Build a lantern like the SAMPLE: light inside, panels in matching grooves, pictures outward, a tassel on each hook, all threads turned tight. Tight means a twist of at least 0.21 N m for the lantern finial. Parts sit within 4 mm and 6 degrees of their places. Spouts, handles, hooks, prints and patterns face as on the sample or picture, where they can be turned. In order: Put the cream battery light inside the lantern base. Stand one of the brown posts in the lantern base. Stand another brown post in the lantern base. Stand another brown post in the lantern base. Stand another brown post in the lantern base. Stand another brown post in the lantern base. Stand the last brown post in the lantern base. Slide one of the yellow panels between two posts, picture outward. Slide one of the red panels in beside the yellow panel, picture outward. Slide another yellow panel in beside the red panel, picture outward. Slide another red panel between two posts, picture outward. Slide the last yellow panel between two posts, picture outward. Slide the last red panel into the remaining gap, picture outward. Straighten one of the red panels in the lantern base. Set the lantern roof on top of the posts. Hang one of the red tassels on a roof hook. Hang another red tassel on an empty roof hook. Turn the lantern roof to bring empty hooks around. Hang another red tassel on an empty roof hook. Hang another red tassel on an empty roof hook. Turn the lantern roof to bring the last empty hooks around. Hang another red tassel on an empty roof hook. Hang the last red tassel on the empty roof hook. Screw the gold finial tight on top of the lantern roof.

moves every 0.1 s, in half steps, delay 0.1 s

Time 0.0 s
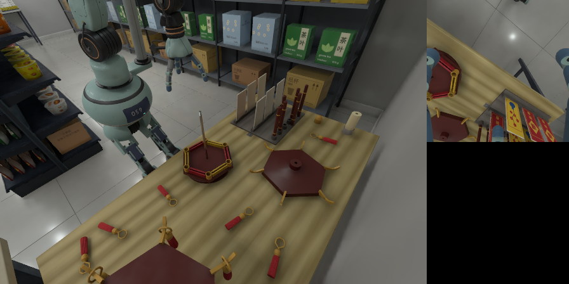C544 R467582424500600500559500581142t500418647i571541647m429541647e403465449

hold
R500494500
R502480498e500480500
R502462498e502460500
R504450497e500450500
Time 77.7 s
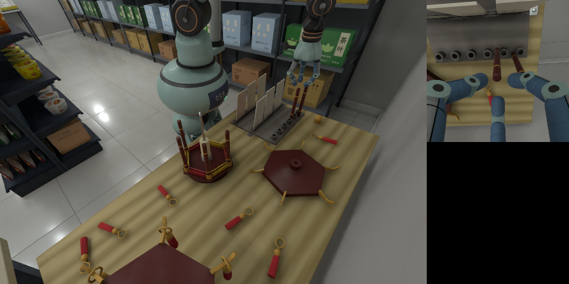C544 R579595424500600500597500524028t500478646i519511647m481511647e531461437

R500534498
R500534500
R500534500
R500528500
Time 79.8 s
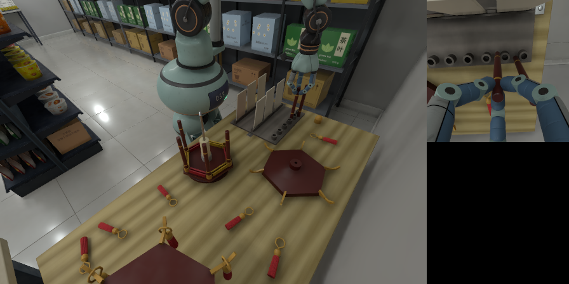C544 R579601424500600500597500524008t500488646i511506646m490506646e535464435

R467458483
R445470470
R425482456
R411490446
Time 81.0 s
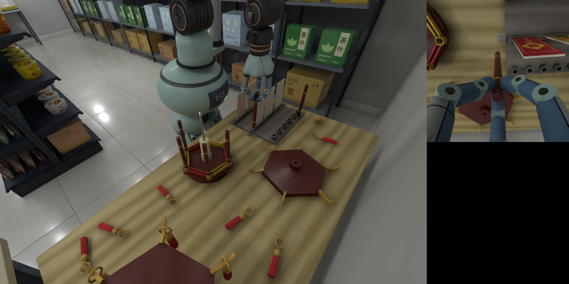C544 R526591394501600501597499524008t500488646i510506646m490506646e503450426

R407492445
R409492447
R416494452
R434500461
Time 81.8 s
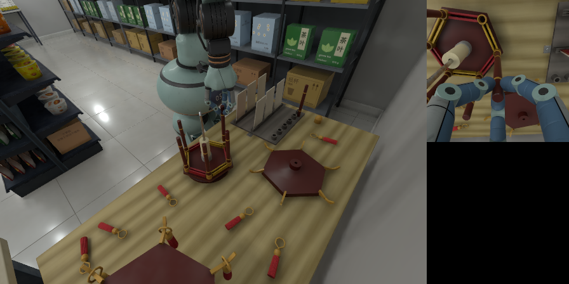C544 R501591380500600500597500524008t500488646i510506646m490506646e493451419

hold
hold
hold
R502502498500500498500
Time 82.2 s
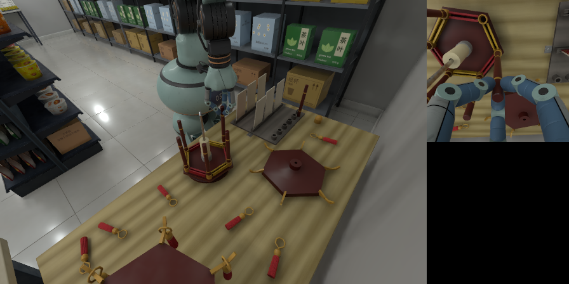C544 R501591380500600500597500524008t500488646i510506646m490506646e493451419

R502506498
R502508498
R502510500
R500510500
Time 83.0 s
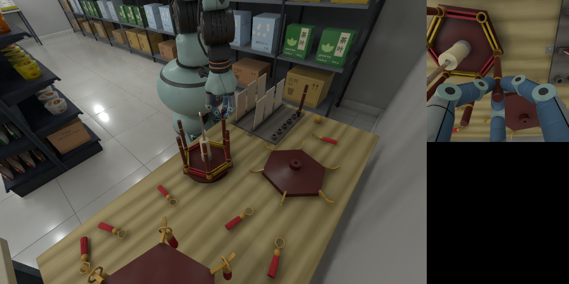C544 R501594379501600500597499524008t500488646i510506646m490506646e494452415

hold
hold
R500510500t500519489i476487483m524486482
R500518500t500521488i474486481m526485480
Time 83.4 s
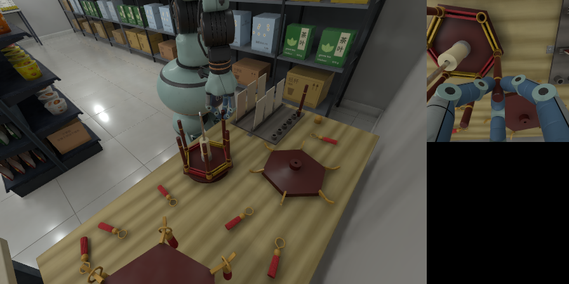C544 R501595379501600500597499524007t500488646i510506646m491506646e495453414

R500522500i474485480m526485479
R500528502t500520488
R500530502
R500530500500500500500t500521487
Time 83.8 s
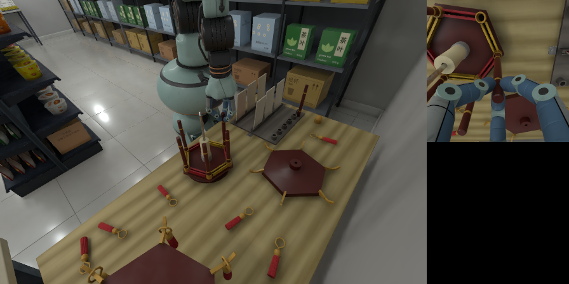C544 R501598379501600500597499524007t500489646i510505646m491506646e496455411

R500524500
R500514502
R502506502
R502498500
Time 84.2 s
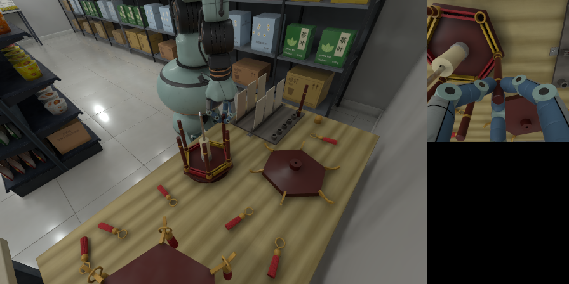C544 R501599379501600500597499524007t500489645i510506645m491506645e496455410

R500498500
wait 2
Rt500511495i486492492m514492492
Rt500501500i499500500m501500500
Rt500498500i502501500m498501500
Rt500496499i503502499m497502499
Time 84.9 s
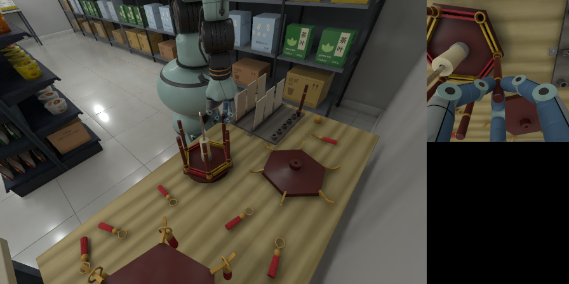C544 R501599379501600500597499524009t500488646i511507646m490507646e496455410

Rt500492499i507504499m493504499
Rt500491500i508504500m492504500
Rt500494501i506503501
Rm497501501
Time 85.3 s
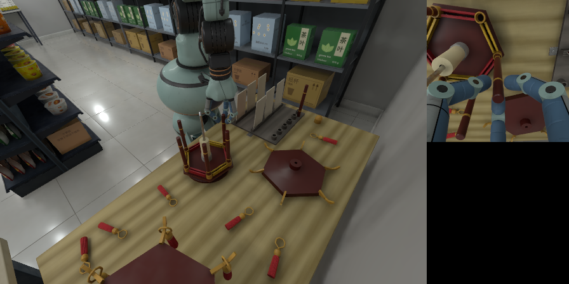C544 R501599379501600500597499524025t500479646i518510646m483510646e496455410

R502488500i500500501
R502468500
R513456506
R531460516
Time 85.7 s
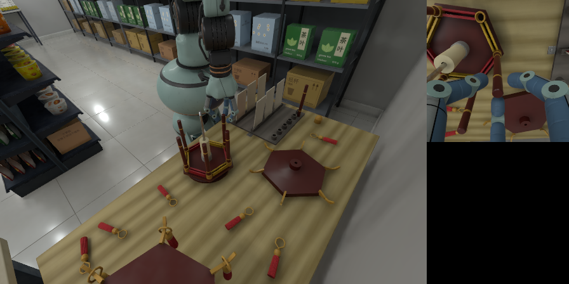C544 R502594379501600500597499524028t500478646i519511647m481511646e495452417

R552468527
R573474542502500500500
R586478550
R592482551502500500500
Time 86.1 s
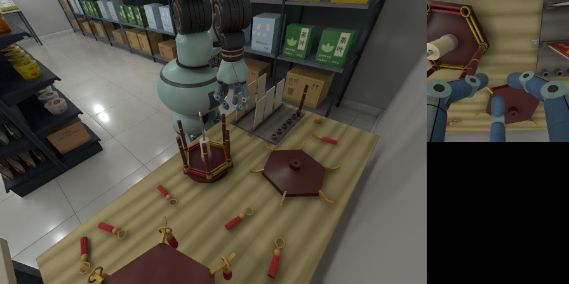C544 R515587387501600500597499524028t500478646i519511647m481511646e498449427

R600488546
R606496533
R608506522
R612514516
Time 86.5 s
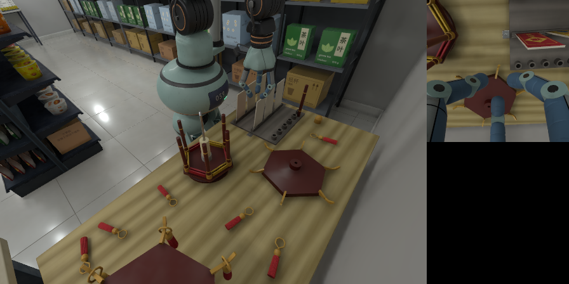C544 R537585395500600500597500524028t500478646i519511647m481511646e506450429

R610518516502500500500
R608522518
R601524524
R595524530500500498500
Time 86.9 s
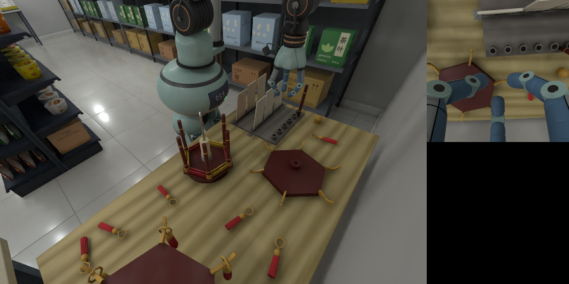C544 R560589399499600500597501524028t500478646i519511647m481511646e520457427

R579522529
R556516524
R530510514
R511504506
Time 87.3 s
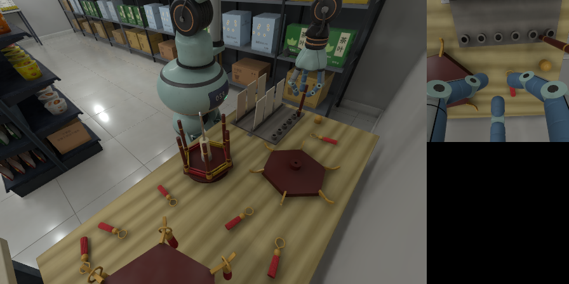C544 R575593405499600500597501524028t500478646i519511647m481511646e529461428

hold
hold
hold
hold
hold
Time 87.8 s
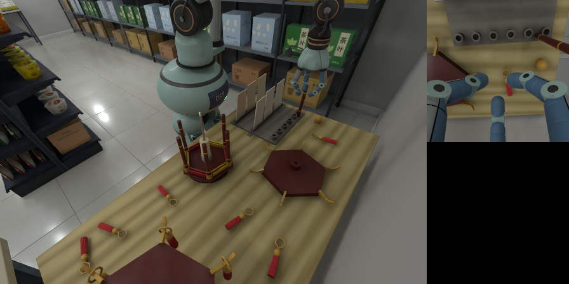C544 R576593405500600500597500524028t500478646i519511647m481511646e529461428

R500502500
hold
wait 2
B496499500
B484497500
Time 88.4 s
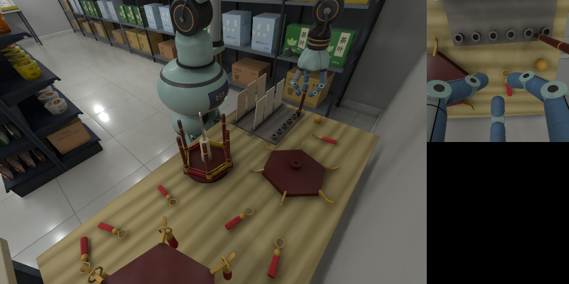C544 R576594405500600500597500524028t500478646i519511647m481511646e528461428

B468494500
R492496503 B456492500
B451492501
B456493501
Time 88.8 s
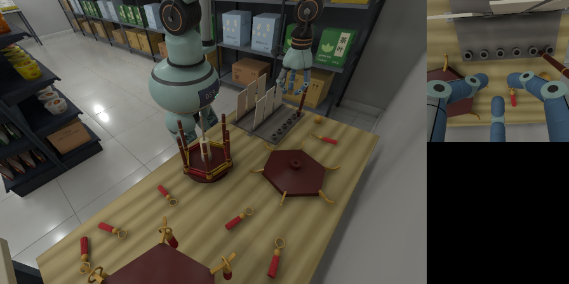C544 R560594413500600500597500524028t500478646i519511647m481511646e513462436

B467495500
B484497500
hold
hold
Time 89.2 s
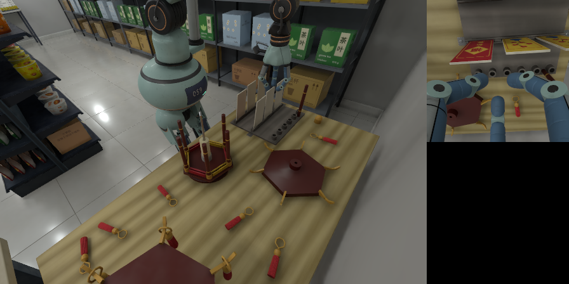C544 R551593417501600500597500524028t500478646i519511647m481511646e504461440

hold
hold
hold
hold
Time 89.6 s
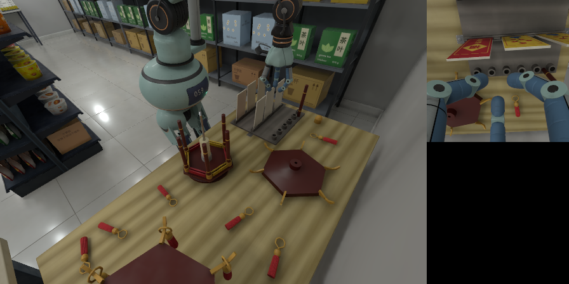C544 R552594417500600500597500524028t500478646i519511647m481511646e505462440

hold
R521500507
R545500518
R568500524
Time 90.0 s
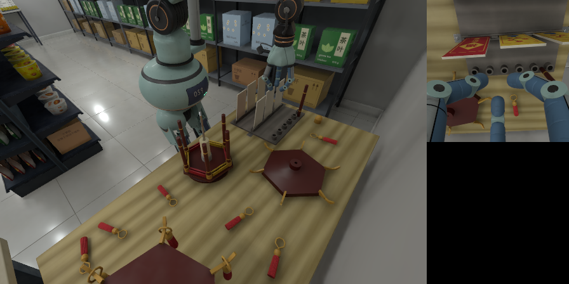C544 R557594419500600500597500524028t500478646i519511647m481511646e507463440

R585500530
R594500533
R594500533
R585500530
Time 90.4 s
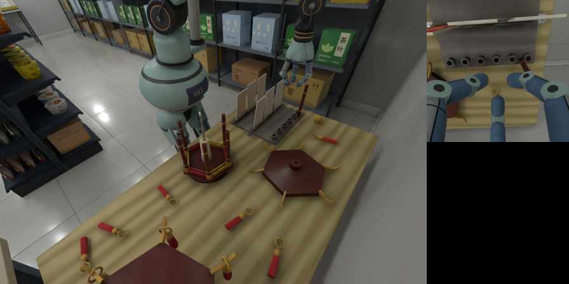C544 R576593425500600500597501524028t500478646i519511647m481511646e517470444

R575500525
R553506518
R532510511
R513508504
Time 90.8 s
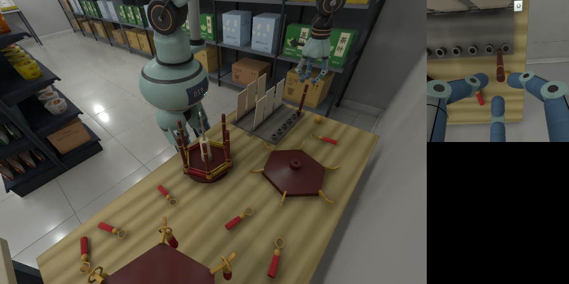C544 R589595430500600500597500524028t500478646i519511647m481511646e524476446

hold
hold
hold
R498512498
R496526499
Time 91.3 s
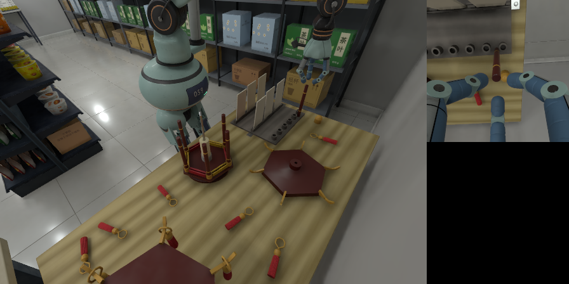C544 R589595430500600500597500524028t500478646i519511647m481511646e524477446

R498532498
R500532500
R500532500
R498528500
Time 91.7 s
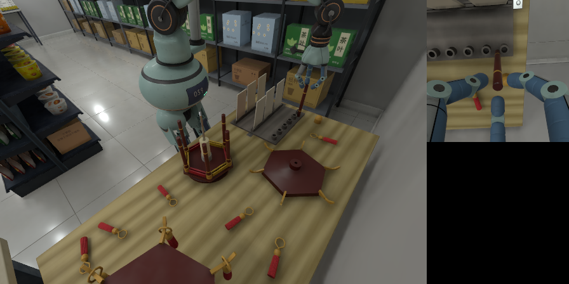C544 R589602430500600500597500524028t500478646i519511647m481511646e527481445

R500514500
hold
hold
hold
hold
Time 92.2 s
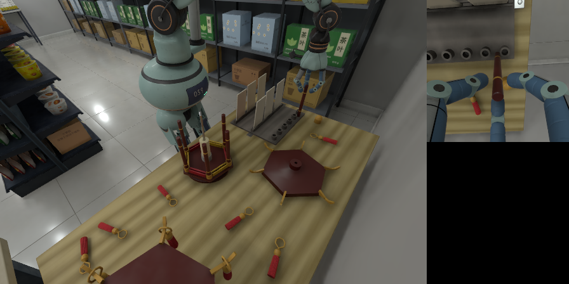C544 R589605430500600500597500524028t500478646i519511647m481511646e528482445

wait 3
Rt500504500i495497500m504498500
hold
Rt500504500i495497500m504498500
Rt500504500i495497500m504497500
Rt500504500i495497500m504497500
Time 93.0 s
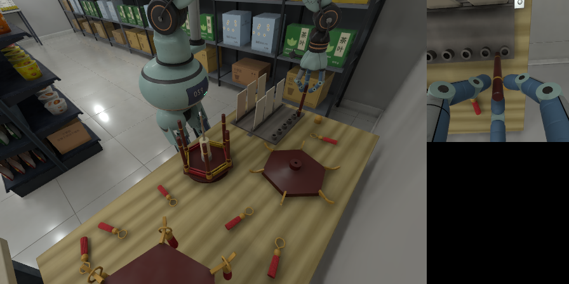C544 R589605430500600500597500524017t500483646i513508647m485509647e528482445

Rt500504500i495497499m504497500
Rt500504500i495497499m505498500
Rt500499500i499499499m503499500
Rt500505498i493496496m507496496
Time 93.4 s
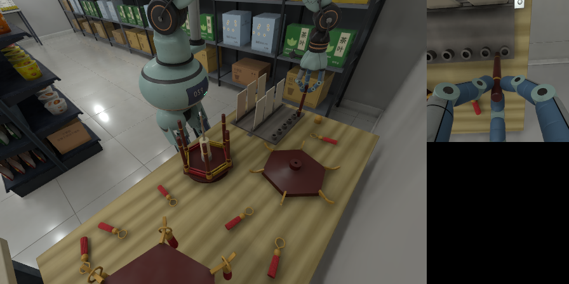C544 R589605430500600500597500524011t500486647i510506647m488507648e528482445

Rt500510495i486492492m513492492
Rt500515492i481490488m517490488
hold
R500486500t500513493i483491489
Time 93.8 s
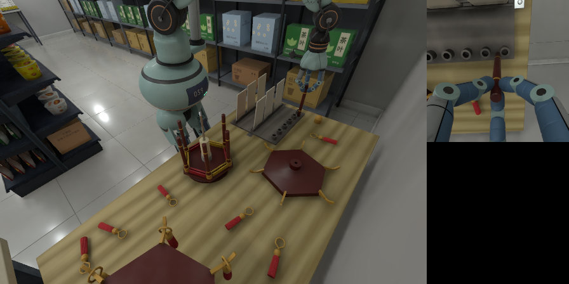C544 R589605430500600500597500524007t500487646i509505646m490506646e528482445

R500462498
R487452492
R467458479
R444470462
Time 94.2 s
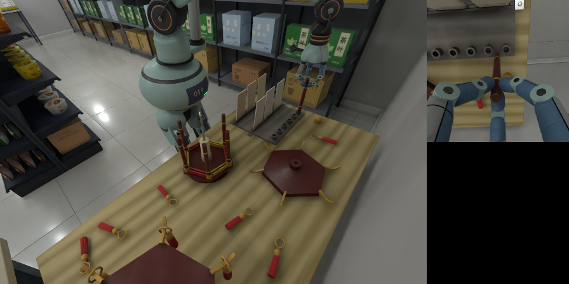C544 R585596427500600500597500524007t500487646i509505646m490506646e523475444

R423484447
R412492438
R408494437
R406492437
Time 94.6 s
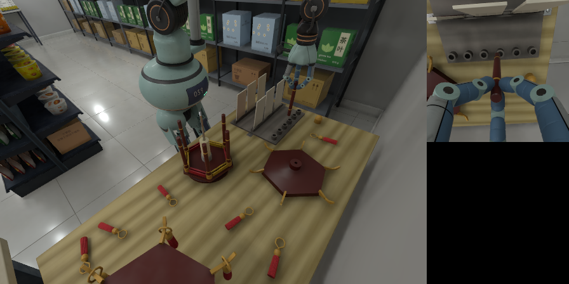C544 R569594417501600500597499524007t500487646i509505646m490506646e515469440

R408492439
R408494439
R410494438
R406492441
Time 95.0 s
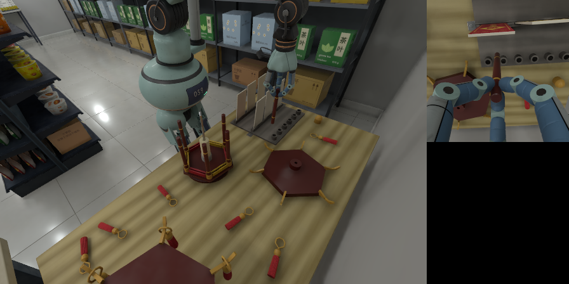C544 R547592401501600500597499524007t500487646i509505646m490506646e501462433

R403492448
R401492456
R396494465
R393494475
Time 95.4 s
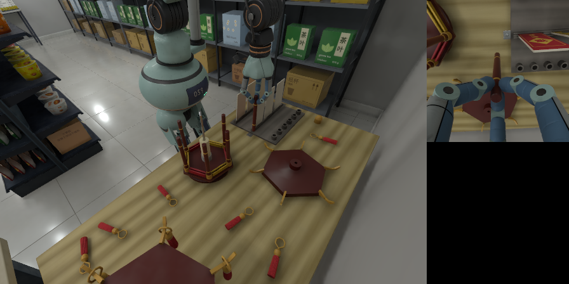C544 R524591391501600501597499524007t500487646i509505646m490506646e490458429

R392492484m515489489
R391492490
R392494492
R394494493
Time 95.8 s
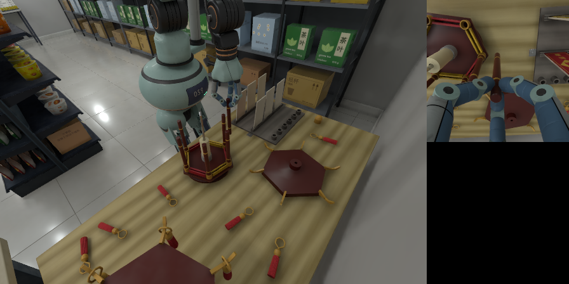C544 R501589389501600500597499524007t500487646i509505646m489505646e479453430

R400494495
R421500496
R449508497
R475510498i485490490m516490490
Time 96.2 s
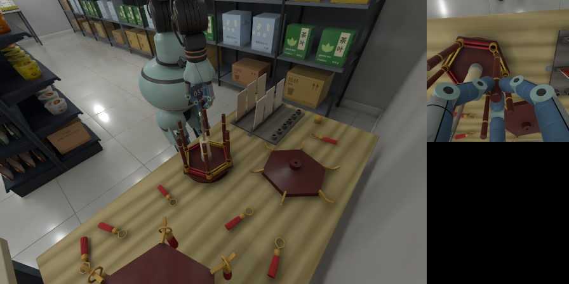C544 R483589388501600500597499524007t500487646i509505646m489505646e471451430

R492506497
hold
R500500500
hold
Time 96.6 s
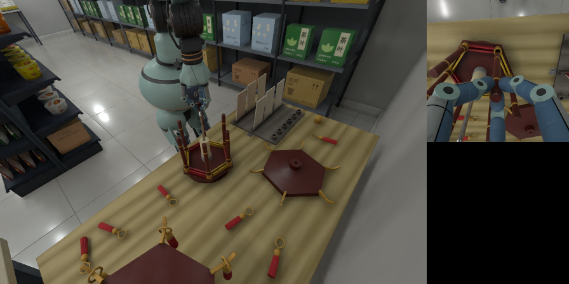C544 R482590387500600500597500524008t500487646i509505646m489506646e471452429

R500502502
R501504506500500502500
R501508506
R501514504500500502500
R500514500
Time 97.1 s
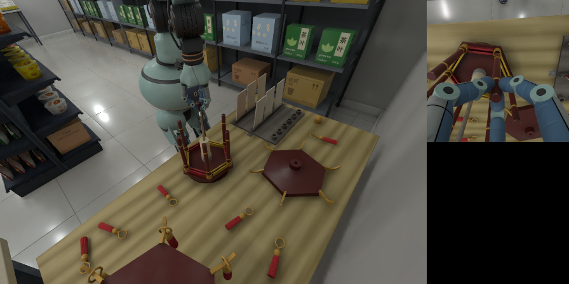C544 R482591388499600501597501524008t500487646i509505646m489506646e472452428

R500512500
R500510500
R500508500
R500506500
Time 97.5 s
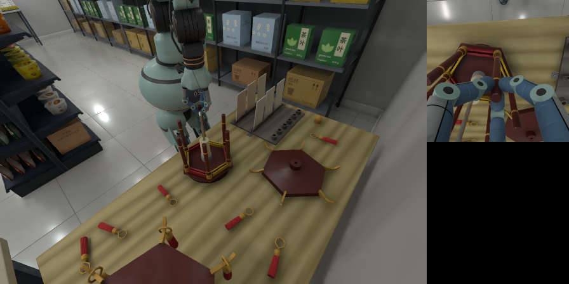C544 R482594388499600501597501524008t500487646i509505646m489506646e473454425

hold
hold
R500510500t500516491i481489487m518488487
R500520500t500520488i476486482m524485482
